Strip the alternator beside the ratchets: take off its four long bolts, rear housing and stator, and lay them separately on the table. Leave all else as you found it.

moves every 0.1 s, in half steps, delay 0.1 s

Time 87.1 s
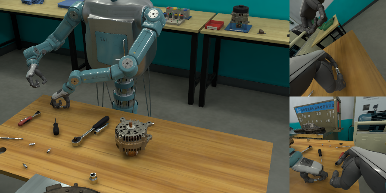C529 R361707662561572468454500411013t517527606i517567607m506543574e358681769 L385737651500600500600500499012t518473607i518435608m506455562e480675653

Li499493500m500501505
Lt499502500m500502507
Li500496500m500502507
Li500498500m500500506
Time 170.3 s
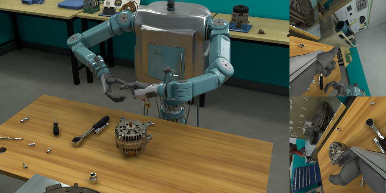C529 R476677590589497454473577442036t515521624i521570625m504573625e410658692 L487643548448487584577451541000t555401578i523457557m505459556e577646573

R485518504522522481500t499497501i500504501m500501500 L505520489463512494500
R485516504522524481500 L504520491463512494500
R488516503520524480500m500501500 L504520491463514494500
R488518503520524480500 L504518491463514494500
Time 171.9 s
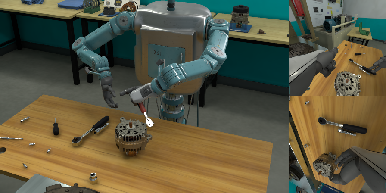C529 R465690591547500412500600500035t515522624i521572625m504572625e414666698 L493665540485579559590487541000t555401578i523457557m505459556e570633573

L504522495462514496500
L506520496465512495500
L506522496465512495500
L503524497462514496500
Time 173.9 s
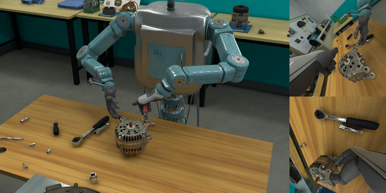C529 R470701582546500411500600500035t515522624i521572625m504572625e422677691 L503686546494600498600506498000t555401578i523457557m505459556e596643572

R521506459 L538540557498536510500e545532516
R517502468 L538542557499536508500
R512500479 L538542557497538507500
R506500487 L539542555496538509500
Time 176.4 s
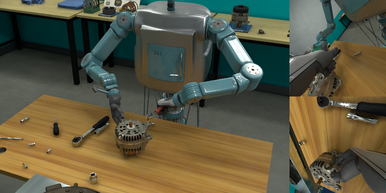C529 R475704572546500411500600500021t515530624i521565626m504565625e428682680 L519704571479598500581517443000t555401578i523457557m505459556e613656580

Rt500504500
Rt500507498i500493499m500496499
Rt502525490i499481494m500488496
Rt505539478i499471487m500482492
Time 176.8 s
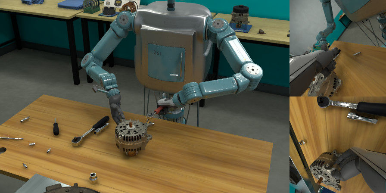C529 R475704572546500411500600500017t515534624i521565626m504565626e428682680 L519704571479598500581517443000t555401578i523457557m505459556e613656580

Rt506543473i498469484m501481491
Rt507543473i500468484m501481491 L499498502
Rt507543474i500469485
hold
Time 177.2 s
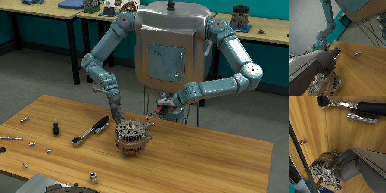C529 R475704571546500411500600500014t516535624i521563625m505564625e428682680 L519704572479598500581517443000t555401578i523457557m505459556e613656580

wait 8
R499498502
hold
hold
R496498500500496500500
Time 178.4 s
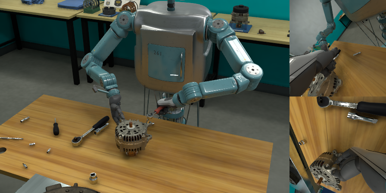C529 R475704571546500411500600500013t516535624i522563625m504563625e428682680 L519704572479598500581517443000t555401578i523457557m505459556e613656580

R490500498500490500500
R484500493499482502500
R479500488499474502500
R474500484500468500500
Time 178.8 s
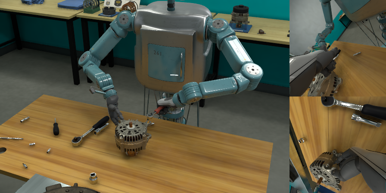C529 R474704570554500416500600500013t516535624i522563625m504563625e425679679 L519704572479598500581517443000t555401578i523457557m505459556e613656580

R471500481500464500500
R471500476499462502500
R474500475499462502500
R479500478500464500500
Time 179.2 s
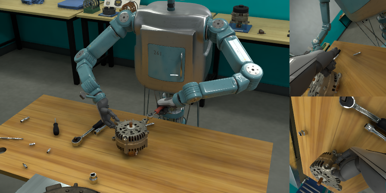C529 R469704567574500433500600500013t517535624i523563625m504563625e422673672 L519704572479598500581517443000t555401578i523457557m505459556e613656580

R483500479500470500500
R487498485499478502500
R493498492499486502500
hold
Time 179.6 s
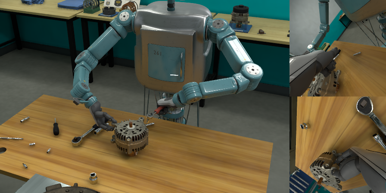C529 R467704563586500449500600501012t517535624i523564625m504561624e425671661 L519704572479598500581517443000t555401578i523457557m505459556e613656580

R498500499t503542474i497466483m501490496
Rm501493497
hold
R499502502 L500502500
L498512504500498500500
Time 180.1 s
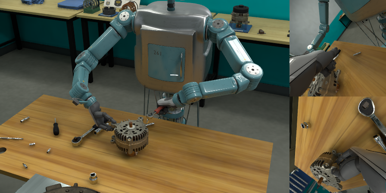C529 R466703563587500450500600501009t518537623i521565626m504556623e425670660 L519704572479598500581517443000t555401578i523457557m505459556e613656580

L497524507500496500500
L496530509500494500500
L496530509502494501500
Rt501541474i499465482m501494497 L499526508503498497500
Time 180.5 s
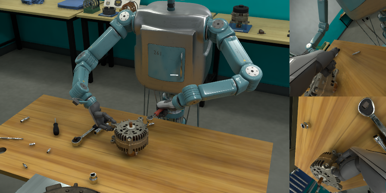C529 R466704563587500450500600501009t518537623i521565626m504556623e425670660 L519709573479598500582517446000t555401578i523457557m505459556e613658581

L502522505506502496500e490502498
L503516503509502495500
L503514503510500493500
L502512505511500490500
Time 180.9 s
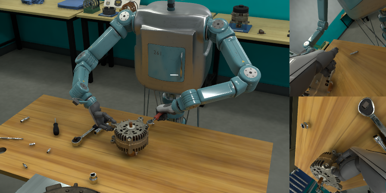C529 R466704563587500450500600501009t518537623i521565626m504556623e425670660 L519713574481598504583518447000t555401578i523457557m505459556e612660581

L504510506513500491500
L504508502510496493500
L504506500507496494500t499499500
L502504501503500497500
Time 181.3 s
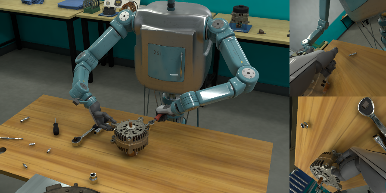C529 R466704563587500450500600501009t517537623i521565626m504556623e425670660 L519715575485598510584517448000t555401578i523457558m505459556e610660581

L499504502503506497500
L498506499503508499500
Rt500541475m501495498 L497504497503510499500
L498504499503510499500
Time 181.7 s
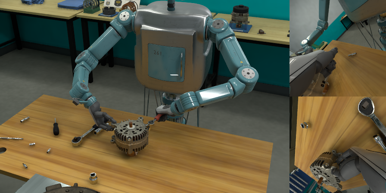C529 R466704563587500450500600501009t517537623i521565626m504556623e425670660 L519715575485598510582517446000t554400578i523457558m505460556e609660581

L497502503502510496500
L496504500502508496500
L496504498501508498500m500494497
L498502499503508499500
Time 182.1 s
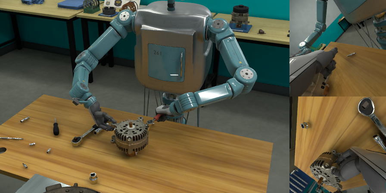C529 R466704563587500450500600501009t517537623i521565626m504556623e425670660 L519715575486598510579517441000t554400578i523457558m505460555e607660580

L499502502503508497500
hold
hold
hold
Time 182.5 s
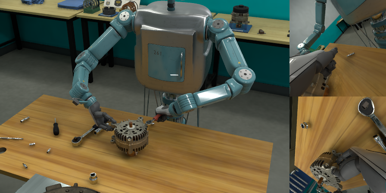C529 R466704563587500450500600501009t517537623i521565626m504556623e425670660 L519715575486598511576518438000t554400578i523457558m505460555e606661580

L501498503503498488500
L504494502502494481500
L506492501501496478500
Rt500541475i498464481m501496499 L509494500501498478500
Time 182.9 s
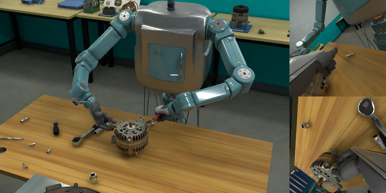C529 R466704563587501450500600501009t517537623i521565626m504556623e425670660 L519714575492599511579513440000t554400578i523457558m505460555e605659579

L508492497501500478500
L508488497502500477500
L508492497502500477500
L506492496499500482500
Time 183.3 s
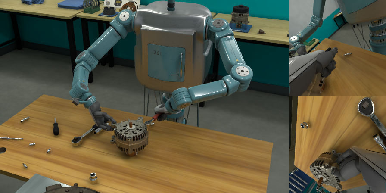C529 R466704563587501450500600501009t517537623i522565626m504556624e425670660 L522713575506599510580501440000t554400578i523457558m505460555e602656577

L504494495501502487500
L503496497502504490500
hold
L501500498
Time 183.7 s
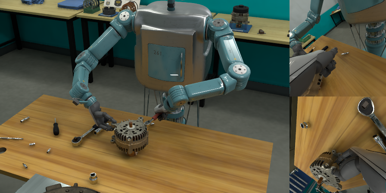C529 R466704563587501450500600501009t517537623i522565626m504556624e425670660 L523711574515598510579494439000t554400578i523457557m505460555e599654576

hold
hold
L494500504503494497500
L490500508503488497500
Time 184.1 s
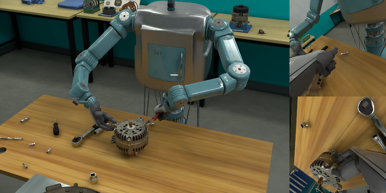C529 R466704563587501450500600501009t517537623i522565626m504556624e425670660 L523711574516598510579493439000t554400578i523457557m505460555e599654576

L488502508501486498500
L485500509501484498500
L483500508502484496500e501496498
L481500507503484497500e497494497
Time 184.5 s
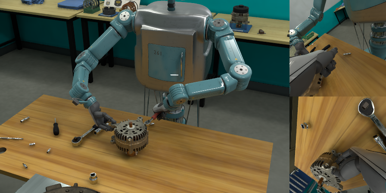C529 R466704563587501450500600501009t517537623i522565626m505556624e425670660 L521711576514598511584494447000t554400578i523457557m505460555e600654576

Rt499541475i497464480m500497499 L485500504503488497500
R504502506498498499500 L487500501504490495500
R500500500500500500500 L501500498502502496500
hold
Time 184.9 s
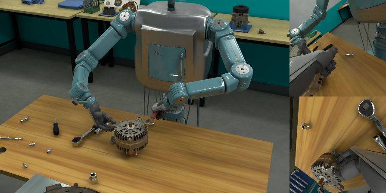C529 R466704562586500450500600501009t515537623i522565626m505556624e425670660 L520711578512599511587495451000t554400578i523458556m505460555e602654576

hold
R498502504
hold
L493498501502496495500
L487498499504494491500
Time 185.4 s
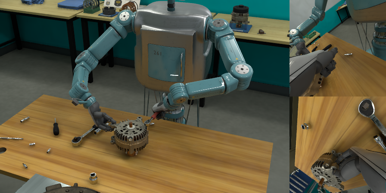C529 R466703562586501449500600502009t514537623i522565626m504556624e425670659 L521712577513599510586494449000t554400578i523457557m505460555e602654576

R499502506 L486500498504494491500
Rt502540476i497462480m501498500 L481500498503492493500
L481502498503490493500
L481502498505490494500
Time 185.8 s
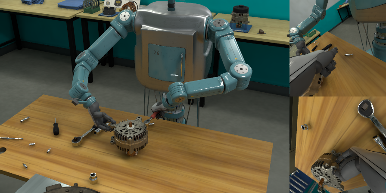C529 R465704562586501449499600501008t514538623i522566626m505556624e425670659 L520711578514598511587493452000t554400578i523458557m505460554e600653576

R506500505 L481502498506490492500
L480504495506490492500
R507500508t503539476i497461478m500498499 L480504495504490491500
L478506495504488491500
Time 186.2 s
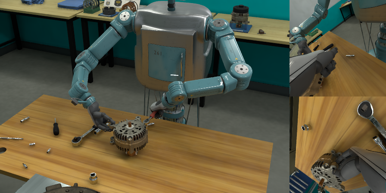C529 R465704562586501449499600501008t514538623i523566626m505557624e425670660 L518711579513599511589494455000t554400578i523458556m505460554e601654576

R510500507 L477504496507488490500
R512500508t507539475i497465483m500489493 L478506495507488490500t501501500
L479506493507490490500t504502501
Lt506502501
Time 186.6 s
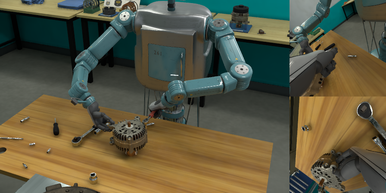C529 R464704562586501448499600501008t516539622i522567626m505557624e425670660 L517711580511599511591494459000t555400578i523458556m505460554e601654576

Lt504501501
Lt499500500
Lt498499499
L484506493508492488500t500501500
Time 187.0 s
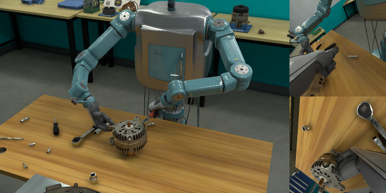C529 R465704562586501448499600500008t519539622i523567626m506557624e425670660 L516711580510599511591495460000t559402579i523458556m505460554e601654576

L481506494508490488500t502501500
L479504493509490489500t501500500
L478506495509488489500t498499500
L477506492508488488500t496498499
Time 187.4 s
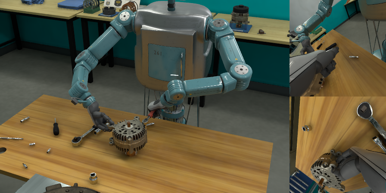C529 R464704562585502448498600500008t519539622i523567626m506557624e425670660 L515711580510599511593495463000t559402579i524458556m505460554e601654576

L477506492508488488500
L477506492508488488500
L477506492509488489500
Lt499500500
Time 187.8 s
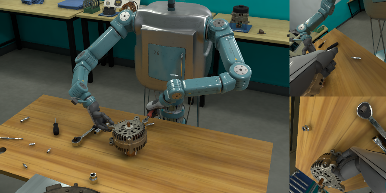C529 R464704562585502448498600500008t519539622i523567626m506557624e425670660 L513711581509599512594495467000t556400578i524458556m505460554e600654576

hold
L486506492508494488500
L486506492t499500500
hold
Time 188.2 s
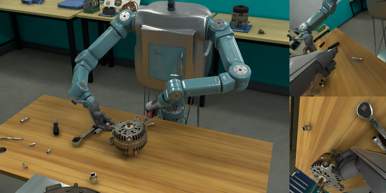C529 R465703562586501448499600500008t519539622i523567626m506557624e425670660 L512711581509599512595495470000t555400578i524458556m505460554e600654576

hold
L484508491507494490500
R510502507 L482508492507492490500
L481508494507492490500
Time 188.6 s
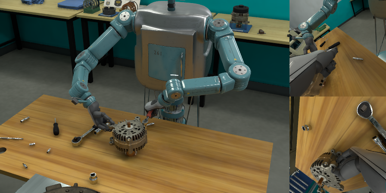C529 R465703563586501448499600500008t519539622i523567626m506557624e425670660 L511711581509599512596495472000t554400578i524458556m505460554e599655576

L481506494507492490500
L483506494507492490500
L485506493507494490500
hold
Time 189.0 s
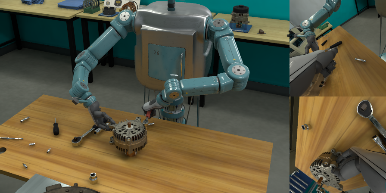C529 R466703563586501449499600501008t519539622i523567626m506557624e425670660 L509711581509599514597495477000t554400578i524457556m505460554e598655576

hold
hold
R502504501499498497500 L511504496505518494500
R502506501500496496500 L528502495505536494500
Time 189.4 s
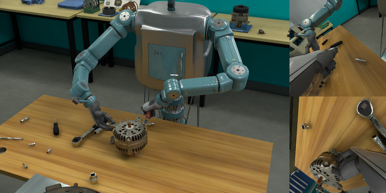C529 R466703563586501449499600501008t519539622i522567626m506557624e425670660 L509711580509599514597494477000t554400578i524457557m505460554e597655576

R502506501 L549504483502554496500
R501506503t505540474i498467484m499490494 L562500469500568500500
L562500460500572500500
R501508503 L551500459503568499500
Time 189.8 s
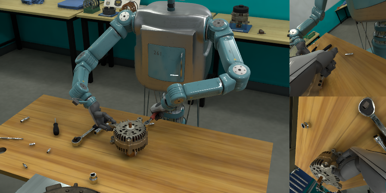C529 R466703563587500450501600500009t517538623i521566625m504556623e425670660 L521712575513599509582494442000t554400578i524457557m505460554e599654576

L544498456503566497500e458484492
Rm500499500 L537496451502566496500e449478492
L531498446501566498500e439478494
L525498445501564498500
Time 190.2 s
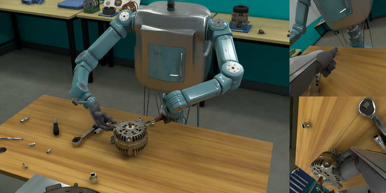C529 R466703563587499450501600500004t517538623i520566625m504547618e425670660 L529712565516599504548495412000t554400578i524457557m505460554e591652574

L517500442500564500500
L513500447500558500500
L506498481501526498500
L500498520499488497500
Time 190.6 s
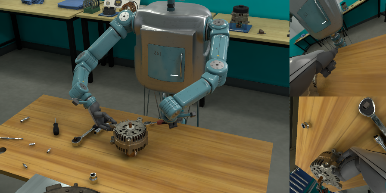C529 R466703563587499450501600500004t517538623i520566625m504548618e425670660 L533712553516599499511497401000t554400578i524457557m505460554e575648574

L494500543496462498500
L486500555496450498500e580510497
L475502561498442499500
L467502560500438500500
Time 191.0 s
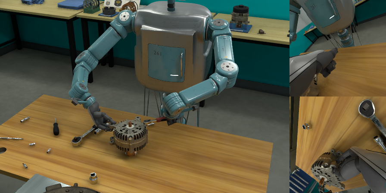C529 R465703562586500450500600500004t518539622i521567626m504548618e425670660 L531711562517599501538494408000t554400578i523458556m505460554e586650574

L460504554501436498500
L457502553501436498500
L452502549499438497500
L448504542498440499500e520504505
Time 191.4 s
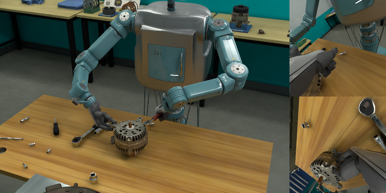C529 R466703563587499450501600500004t517538622i520567626m504548618e425670660 L523711574515599508576494435000t554400578i524457557m505460554e596653575

L442502535498440499500e510500502
L439504529498440499500e497502501
L438504520498442499500e485504500
L441504515498446499500e478504499
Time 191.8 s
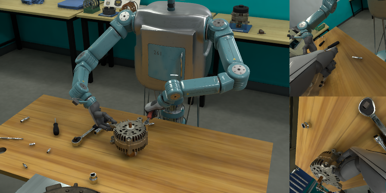C529 R466703563587499450501600500004t517538622i520567625m504548618e425670660 L511711580510599513597493475000t554400578i524457557m505460554e598654575

L446504508498452499500
L459506503498466499500
L502504501499506497500
L547504497499548497500
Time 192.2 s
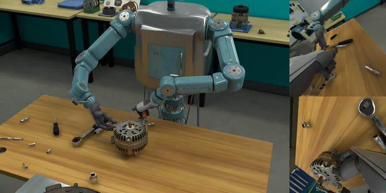C529 R466703563587499450501600500004t517538622i520567625m504548618e425670660 L501711582506599515600493505000t554400578i524457557m505460554e594655575

L575504485501574498500
L584502474503586499500
L585504457503596499500
L584502441503604499500
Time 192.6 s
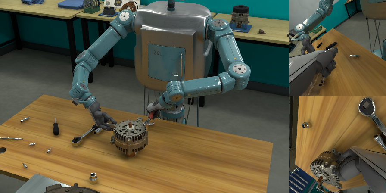C529 R466703563587499450501600500004t517538622i520567625m504548618e425670660 L517711577513599510589493455000t554400578i524457557m505460554e599653575

L573500425503608497500
L558500414503608497500
L540502415503596499500
L523502425503582499500
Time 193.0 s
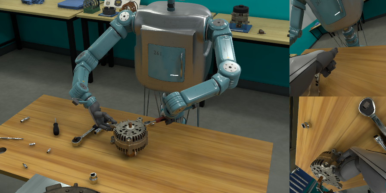C529 R466703563587499450501600500004t517538622i520567625m504548618e425670660 L531712561516599501536496407000t554400578i524457557m505460554e588651574

L511500452501554498500
L505500480499526497500
L504500495
hold
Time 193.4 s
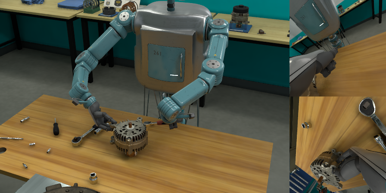C529 R466703563587499450501600500004t517538622i520567625m504548618e425670660 L533712552516599498507497400000t554400578i524457557m505460554e571648575

hold
Rt506536479i500470487m500502501
Rt505533482i500472489m500503502
Rt505530484i500474490m500504502
Rt504529485i499476491
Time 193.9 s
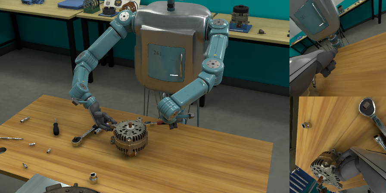C529 R466703563587499450501600500006t519538623i524566626m504550620e425670660 L533711552517599498507496400000t554400578i524457557m505460554e571648575

Rt501529486i496477492 L503500499
Rt502528486
Rt502527487i497478493m500501501
L500500520498484499500e541498492
L490500551498454499500e585506488
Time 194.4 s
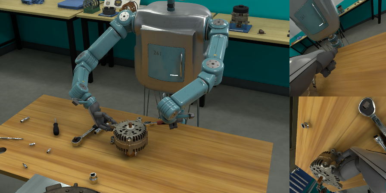C529 R466703563587499450501600500007t518537623i522566626m504552621e425670660 L533711552517599497506496400000t554400578i524457557m505460554e571648575

Rt503528486i499479492 L477500575498428499500
L458500589498410499500
L440502589498402499500
L422502581498398499500e559514509
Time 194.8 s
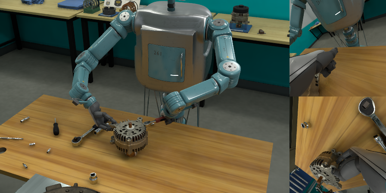C529 R466703563587499451501600500007t517537623i521566626m504553621e425671660 L528711566517599503552494415000t554400578i524457557m505460554e591651574

L412502564498400499500e526506505
L409502547499406497500e497502501
L411504528498416499500e474504499
L417504513498426499500e462506501
